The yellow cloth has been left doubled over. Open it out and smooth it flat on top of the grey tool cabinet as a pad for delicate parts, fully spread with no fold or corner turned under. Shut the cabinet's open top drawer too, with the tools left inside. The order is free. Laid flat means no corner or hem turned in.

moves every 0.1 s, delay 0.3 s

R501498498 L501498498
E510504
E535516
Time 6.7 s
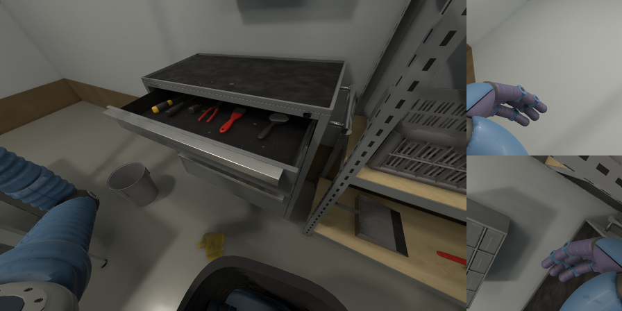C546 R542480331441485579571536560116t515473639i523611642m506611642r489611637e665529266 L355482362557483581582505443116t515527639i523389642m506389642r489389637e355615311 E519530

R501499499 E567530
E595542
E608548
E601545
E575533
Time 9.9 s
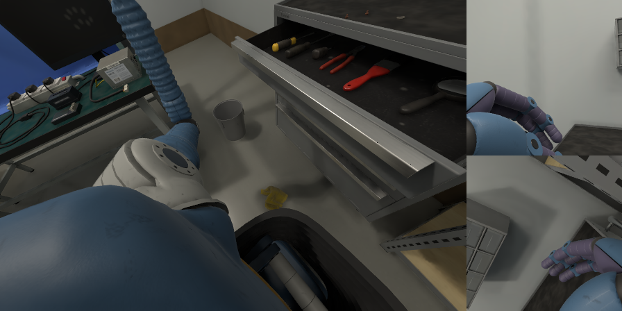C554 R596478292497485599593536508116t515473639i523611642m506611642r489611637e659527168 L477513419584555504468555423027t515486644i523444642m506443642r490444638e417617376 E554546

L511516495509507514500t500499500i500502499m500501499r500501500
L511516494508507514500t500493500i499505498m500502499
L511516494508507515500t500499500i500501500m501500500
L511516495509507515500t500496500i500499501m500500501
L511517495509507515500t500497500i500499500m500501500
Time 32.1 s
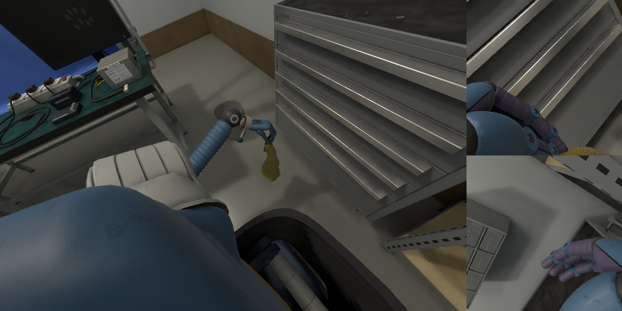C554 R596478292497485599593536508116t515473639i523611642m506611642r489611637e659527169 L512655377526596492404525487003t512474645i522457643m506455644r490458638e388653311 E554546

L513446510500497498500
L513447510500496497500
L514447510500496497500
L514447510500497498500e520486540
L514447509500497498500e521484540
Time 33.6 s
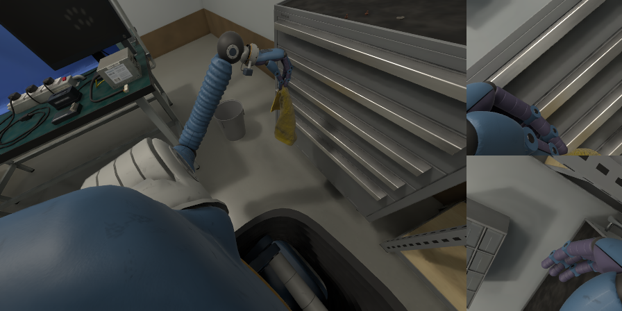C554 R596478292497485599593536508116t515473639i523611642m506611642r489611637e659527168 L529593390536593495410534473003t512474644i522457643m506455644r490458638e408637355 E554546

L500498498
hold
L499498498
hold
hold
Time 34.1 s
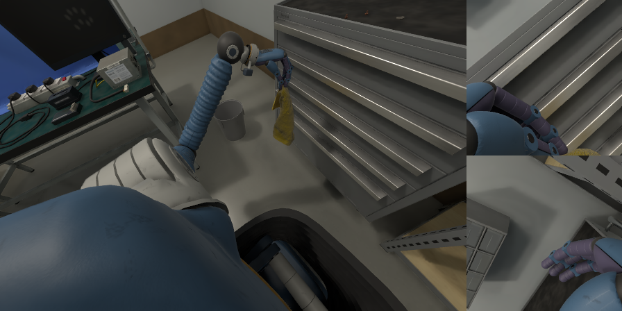C554 R596478292497485599593536508116t515473639i523611642m506611642r489611637e659527168 L529593390536593495410534473003t512474644i522457643m506455644r490458638e408637355 E554546

hold
hold
hold
hold
hold
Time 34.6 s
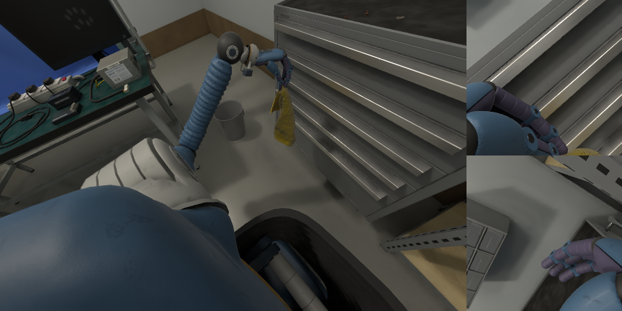C554 R596478292497485599593536508116t515473639i523611642m506611642r489611637e659527168 L529593390536593495410534473003t512474644i521457643m506455644r490458638e408637355 E554546

hold
hold
hold
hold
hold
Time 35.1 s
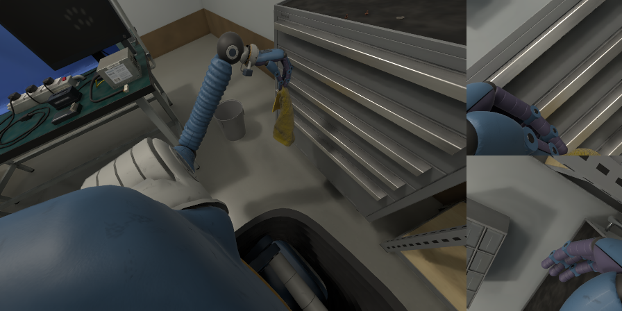C554 R596478292497485599593536508116t515473639i523611642m506611642r489611637e659527168 L529593390536593495410534473003t512474644i521457643m506455644r490458638e408637355 E554546

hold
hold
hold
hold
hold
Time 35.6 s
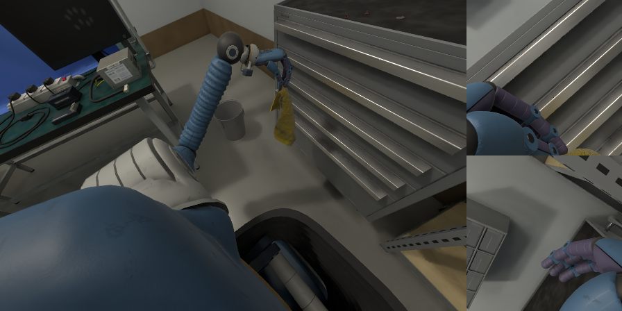C554 R596478292497485599593536508116t515473639i523611642m506611642r489611637e659527168 L529593390536593495410534473003t512474644i521457643m506455644r490458638e408637355 E554546

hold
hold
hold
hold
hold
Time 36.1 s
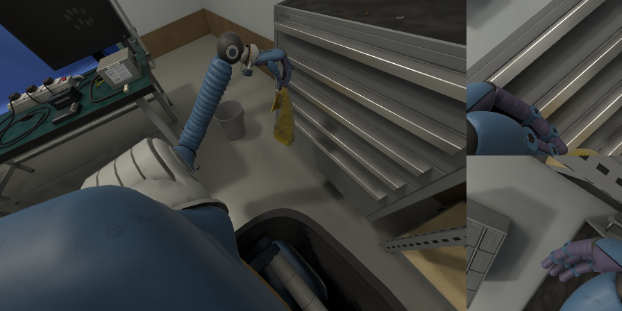C554 R596478292497485599593536508116t515473639i523611642m506611642r489611637e659527168 L529593390536593495410534473003t512474644i521457643m506455644r490458638e408637355 E554546

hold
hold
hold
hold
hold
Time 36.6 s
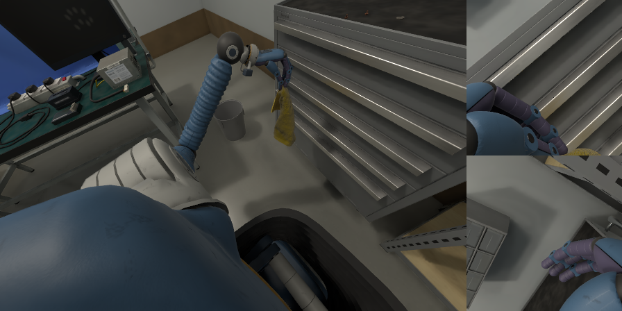C554 R596478292497485599593536508116t515473639i523611642m506611642r489611637e659527168 L529593390536593495410534473003t512474644i521457643m506455644r490458638e408637355 E554546

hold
E492495
E468481
E435462
E405445
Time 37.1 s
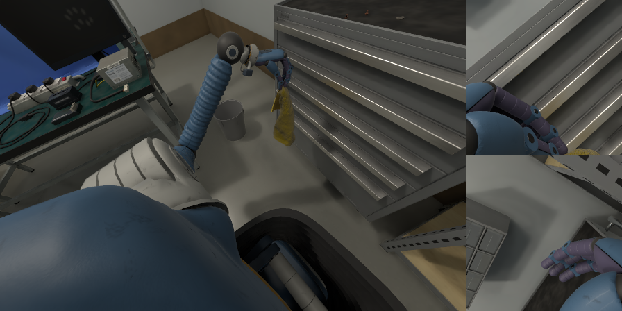C554 R596478293497485599593536509116t515473639i523611642m506611642r489611637e659527169 L528593390536593496410534473003t512474644i521457643m506455644r490458638e407637354 E554545

E390436
E394438
E417452
E451472
hold
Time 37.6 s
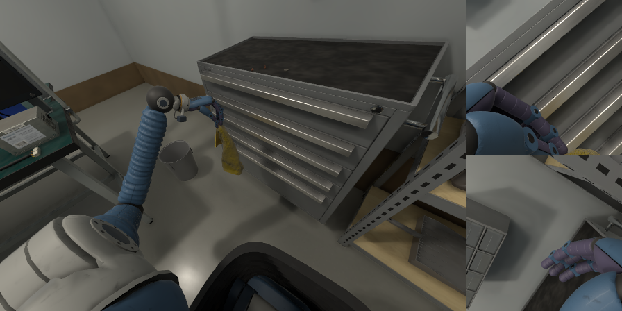C544 R557481325453485587579536549116t515473639i523611642m506611642r489611637e669530243 L452596381534593512432534435003t512474644i521457643m506455644r490458638e360640295 E527530

hold
L501498499
hold
hold
hold
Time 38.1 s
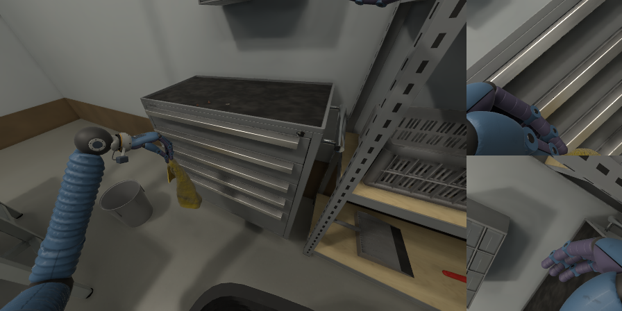C540 R539483331439485578570536562116t515473639i523611642m506611642r489611637e664531269 L427598370532593518443534425003t512474644i521457643m506455644r490458638e351642270 E517524

R501497498 L500497499
R501493497e498503503 L500493499e495491499
R500487496501500500500e496501505 L501486499e490481496
R499481496e496495504 L500480499e489473495
R500477496e496490501 L500477498e490470494
R501475498e496488500 L501474498501500500500e490467495
R501472498e496486500 L501471499e491466497
R501474498e497485499 L500473499e493469497
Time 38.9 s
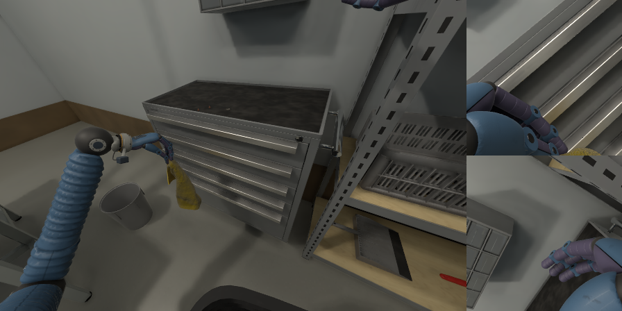C539 R540482333439484578570535562116t515473639i523611642m506611642r489611637e663534273 L428598373532593518443534425003t512474644i521457643m506455644r490458638e347637271 E517524

R501477499e498486497 L500476500e495472497
R501480499e499487496 L501480499e497475496
R501480499e499486496 L501480499e498476496
R501479499e498485497 L500477499e497475497
R501479499e498486497 L500478499e497475497
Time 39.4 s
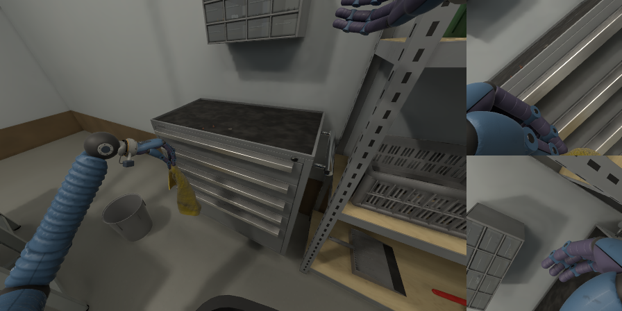C535 R543484339439484578570535562116t515473639i523611642m506611642r489611637e663539278 L431599380532593519443535426003t512474644i521457643m506455644r490458638e345635277 E517524

R501479499e498486497 L501479499e497475497
R501478499e498485497 L501478499e497474498
R501478499e498485497 L501477499e497474498
R501479499e498485497 L500478498e497475497
R501480499e498486498 L500479499e497475497
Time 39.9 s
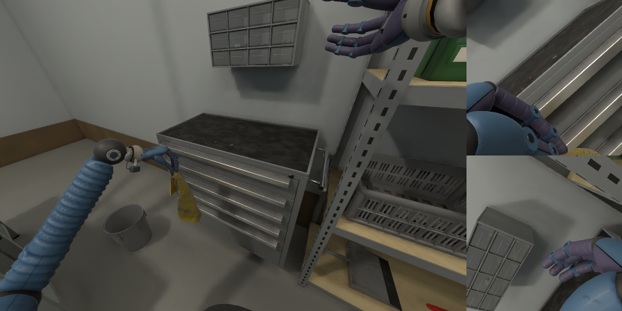C532 R545487345440484578570535562116t515473639i523611642m506611642r489611637e664544281 L433602385532593518443535426003t512474644i521457643m506455644r490458638e345634281 E517524

R501480499e498486498 L501479499e497475498
R501480499e498486498 L501479499499500500500e497475498
R502478499e498486499 L501478499e496473498
R502478499e497487500 L500478499e495472497
R501481499e497488500 L500480499e495473496
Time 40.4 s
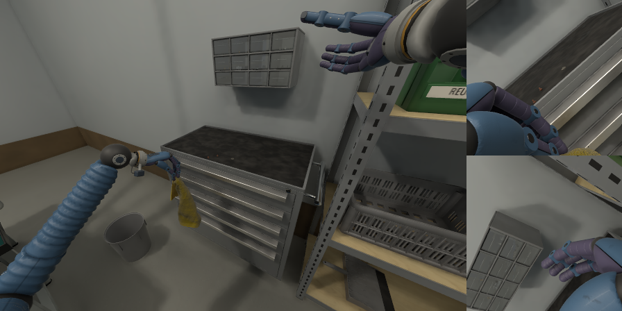C530 R546489350440484578571535561116t515473639i523611642m506611642r489611637e665548284 L435604390532593518443534426003t512474644i521457643m506455644r490458638e345633285 E517524

R501487500e498491499 L501486498e496476494
R502492500e498498501 L501492498e496482496
Re498504503 L501496499e496491498
R501499499
R501497499500500500500
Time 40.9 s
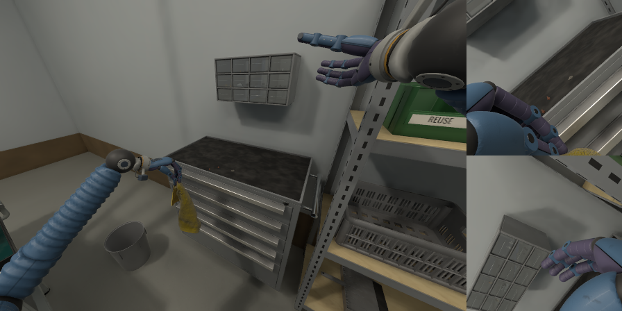C528 R548493355440484578571535561116t515473639i523611642m506611642r489611637e665555287 L436608394532593517443534426003t512474644i521457643m506455644r490458638e343632286 E517524

hold
hold
hold
hold
hold
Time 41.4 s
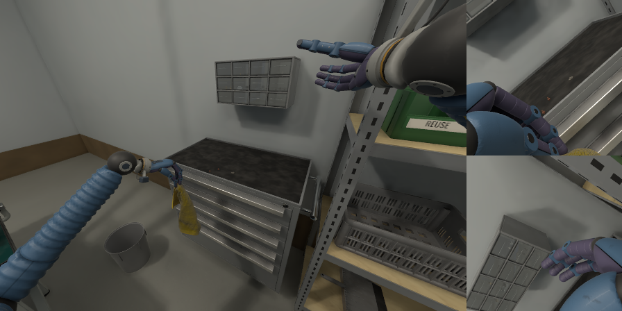C528 R548493355440485578571535561116t515473639i523611642m506611642r489611637e665555288 L436609394532593517443534425003t512474644i521457643m506455644r490458638e343632286 E517524

hold
hold
hold
hold
hold
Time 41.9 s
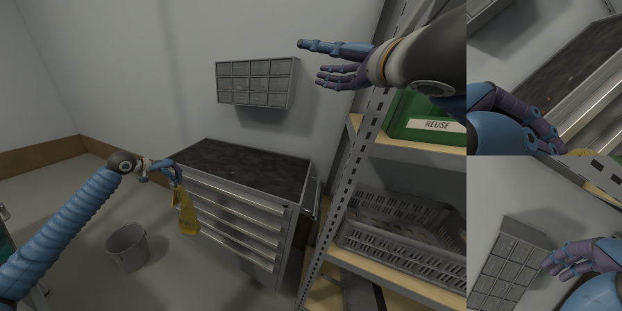C528 R548493355440485578571535561116t515473639i523611642m506611642r489611637e665555288 L436608394532593517443534425003t512474644i521457643m506455644r490458638e342632286 E517524

hold
hold
hold
hold
hold
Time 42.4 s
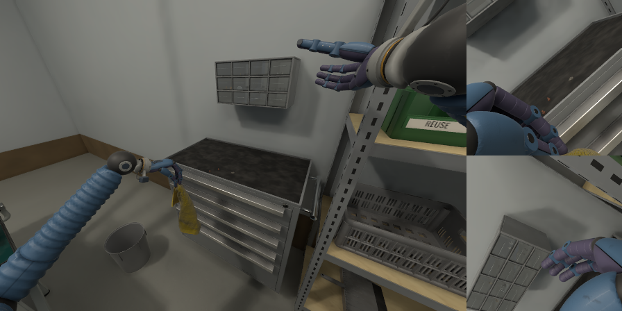C528 R548493355440485578571535561116t515473639i523611642m506611642r489611637e665555288 L436608394532593518443534425003t512474644i521457643m506455644r490458638e342632286 E517524

hold
hold
hold
hold
L510497496
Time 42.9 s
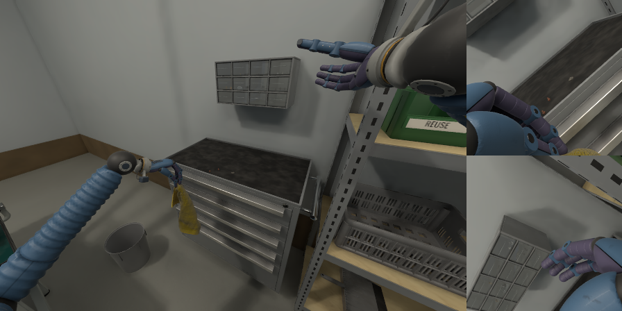C528 R548493355440485578571535561116t515473639i523611642m506611642r489611637e665555288 L436608394532593518443534425003t512474644i521457643m506455644r490458638e342632286 E517524

L521495492499501500500
L535493488499503501500
L545491485499504501500
L550490484500505501500e514498530
L551490483500505500500e520502533
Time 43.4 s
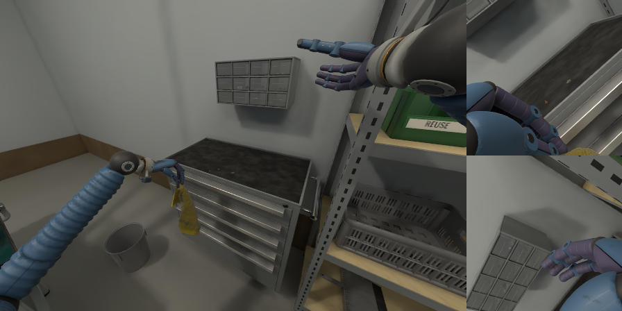C528 R548493355440485578571535561116t515473639i523611642m506611642r489611637e665555288 L442608393532593516442533426003t512474644i521457643m506455644r490458638e343630291 E517524

L552491483499504500500e524504535
L552492484499504500500e529506537
L553492487500504500500e535509537
L553496490499503500500e541513537
L554499494500502500500e546515535
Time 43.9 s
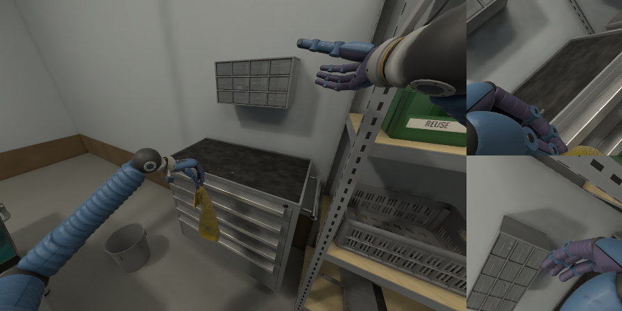C528 R548493355440485578571535561116t515473639i523611642m506611642r489611637e665555288 L469604384531594512435531430003t512474645i521457643m506455644r490458638e353630309 E517524

R500499498 L554502498500501500500e549517532
L554502500
L553504502
L549507508
L544510514
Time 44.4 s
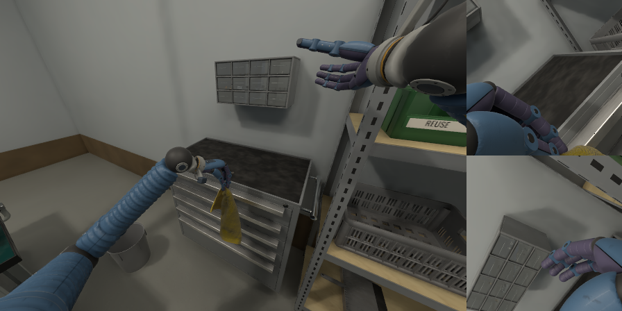C528 R548493355440485578571535561116t515473639i523611642m506611642r489611637e664555288 L497604381531594510432530433003t512474645i521457643m506455644r490458638e377637327 E517524

L536513522
L529515528
L524515531
L522513532
L521510532
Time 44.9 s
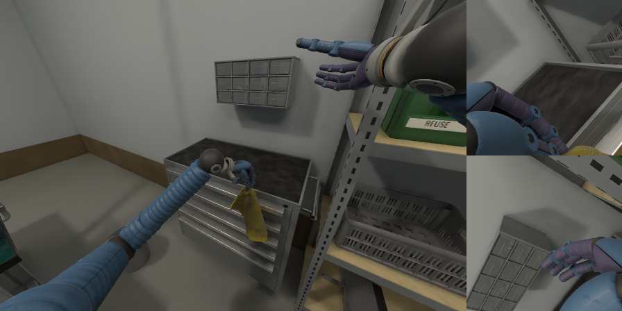C528 R548493355440485578571536561116t515473639i523611642m506611642r489611637e664555288 L520610389531595510432529433003t512474645i521457643m506455644r490458638e397642336 E517524

L520508533
L519505534
L519504533
L519502534502499499500
L519501534
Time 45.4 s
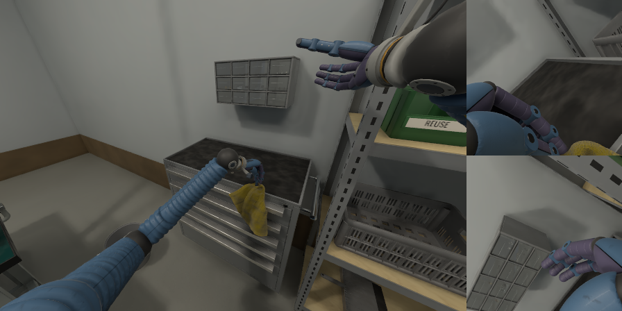C528 R547493355440485578571535561116t515473639i523611642m506611642r489611637e664555288 L532617408531594510432529433003t512474645i521457643m506455644r490458638e410641342 E517524

L518500534502498498500
L518500534502498498500
L518499535502498498500
L518499535
L518499534502498499500
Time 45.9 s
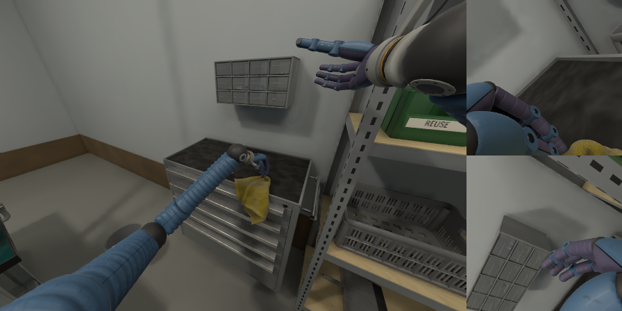C528 R547493354440485578571535561116t515473639i523611642m506611642r489611637e664555288 L543619426533594512434532432003t512474645i521457643m506455644r490458638e422638348 E517524

L517500534503498498500
L518499534503498498500
L517500535502498498500
L518500535502498498500
L517500535
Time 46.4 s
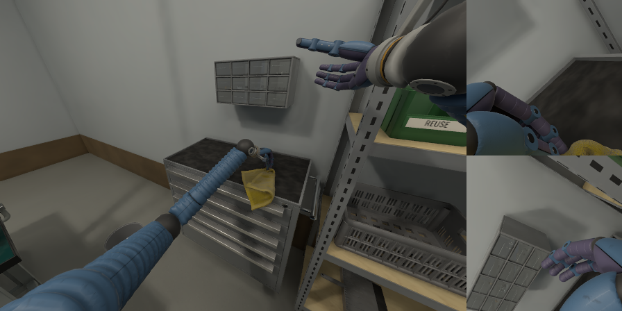C528 R547493354440485578571536561116t515473639i523611642m506611642r489611637e664555288 L553619446535593515437535431003t512474645i521457643m506455644r490458638e435632354 E517524

R499498499 L518500535502498499500
L517500534503498498500
L514500528
L510500520502499499500
L505500510
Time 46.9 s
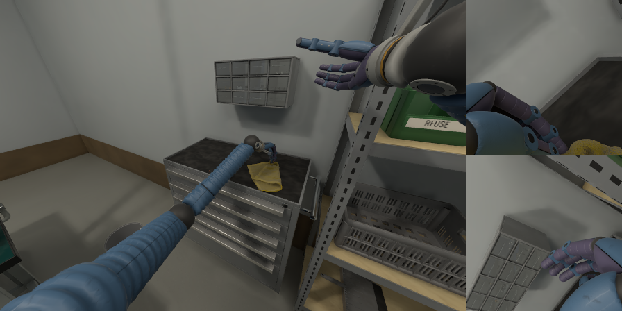C528 R547493354440485578571536561116t515473639i523611642m506611642r489611637e664555288 L563619465536592518439538430003t512474644i522457643m506455644r490458638e450623359 E517524

hold
L498500500
hold
L499498499
L499498499500500500500
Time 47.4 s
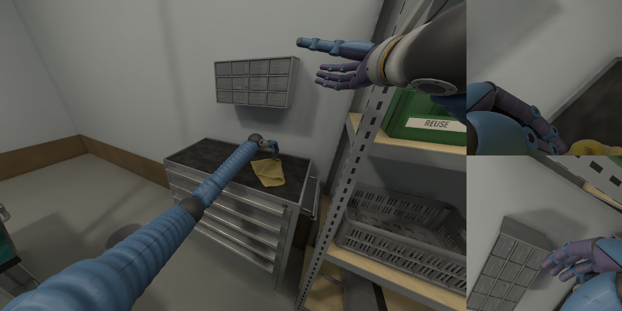C528 R547493354440484578571535561116t515473639i523611642m506611642r489611637e663555288 L567619473537591520440540430003t512474644i522457643m506455644r490458638e455619360 E517524

hold
hold
hold
L499498499
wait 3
Lt504469497
Lt504478498i499508494m500505495r500494500
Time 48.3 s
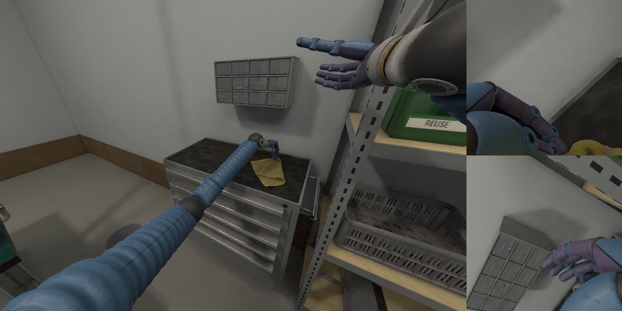C528 R547493354440484578571536561116t515473639i523611642m506611642r489611637e663555288 L567618473537591520440539430003t512474644i522457643m506455644r490458638e455619360 E517524

Lt503495500i501491499m500491498r499484501
Lt502506500i501483500m500483498r500479501
Lt502510501i500483500m499484499r500487499
Lt501512500i500487500m500490500r500493499
Lt500510499i500495500m500497500
Lt500508499r500498500
Li500501500
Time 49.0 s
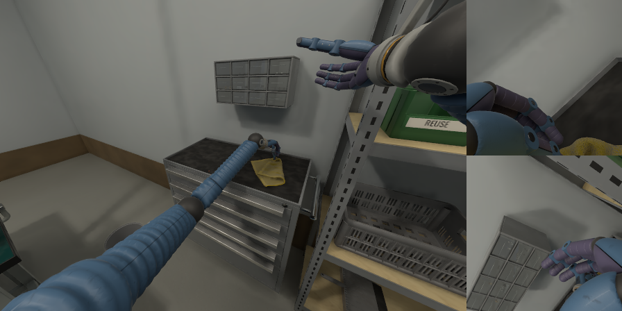C528 R547493354440484578571536561116t515473639i523611642m506611642r489611637e663555288 L567618473537591520440540430024t515477645i523438642m506437642r489438637e455619360 E517524

Lt499505499
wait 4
R498496499 L498499499
R498491498e498500501 L497494499t498504499e505496497
R498483498e497494501 L497485499e508488495
R498476498e497487500 L498475499t498503499e509480495
R498473497e497484500 L499471498t500501500e509477496
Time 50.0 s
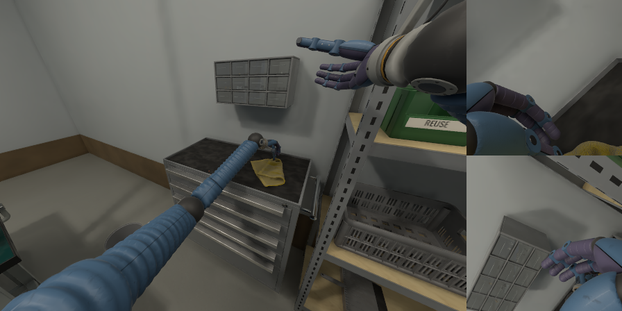C528 R547492354440485578571536561116t515473639i523611642m506611642r489611637e663554288 L567618473537591520440539430031t515482644i523436642m506436642r489435637e455619360 E517524

R498474498e498485500 L499474499t501499500e509478497
R498478500e499487499 L499478500t501498500e507479497
R498481501e499488498 L499482500e506480497
R498482500e500488498 L499482500e505480497
R498481499e500488498 L499481499e505480497
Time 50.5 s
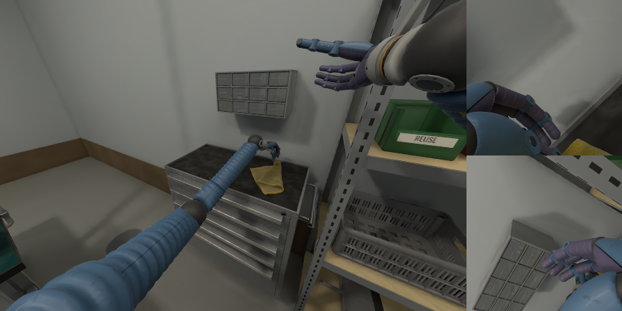C526 R548491356440484578571535561116t515473639i523611642m506611642r489611637e662555292 L567616475537591520440540430031t514482644i523436642m506436642r489435637e459619361 E517524

R498481499e500488498 L498481498e505481497
R499481499e500488498 L499481499e505480497
R499481500e500489499 L499482499e506480497
R498480500e499487500 L499480499e507480497
R498481500e499488500 L499481499e507480497
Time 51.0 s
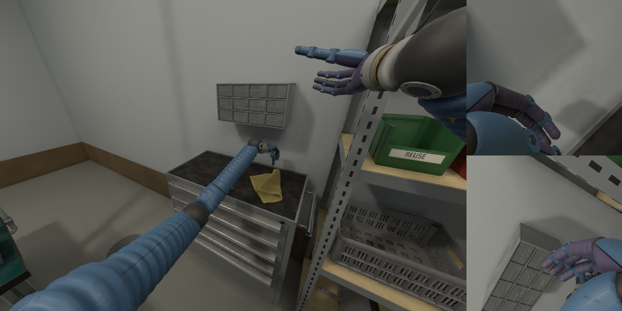C525 R549492358440484578571535561116t515473639i523611642m506611642r489611637e662557293 L568618477537591520440540430030t515481644i523436642m506436642r489435637e461620361 E517524

R498486499e500492498 L498486499e506482496
R498493499 L498493499e505490497
hold
hold
hold
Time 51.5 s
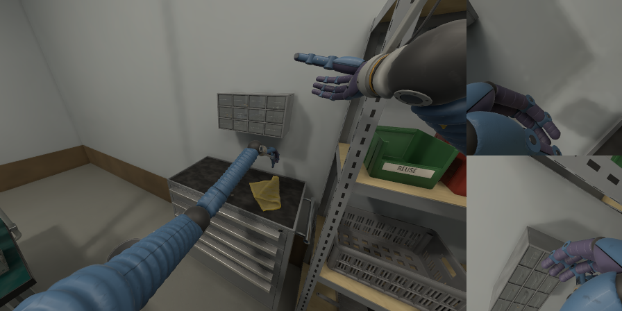C525 R549494359440484578571535561116t515473639i523611642m506611642r489611637e662561294 L568621478537591520440540430030t515481644i523436642m506436642r489435637e463623360 E517524

hold
L492499498499503501500
L484502497498507502500
L474506496497511503500
L467509495496515505500
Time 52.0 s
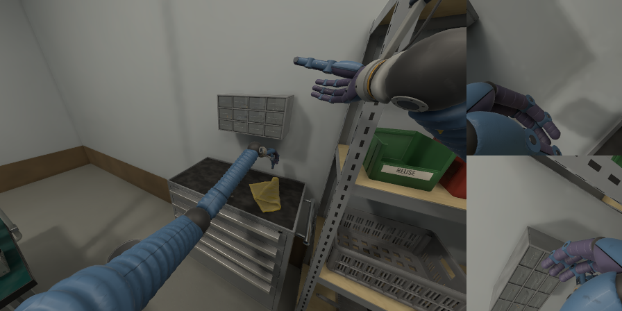C525 R549495360440485578571536561116t515473639i523611642m506611642r489611637e662562294 L568621478537591520440539430030t515481644i523436642m506436642r489435637e463623361 E517524

L463510494496517505500
L463510494496518505500
L464511494495518506500
L464510494495518506500
L465509493495517505500
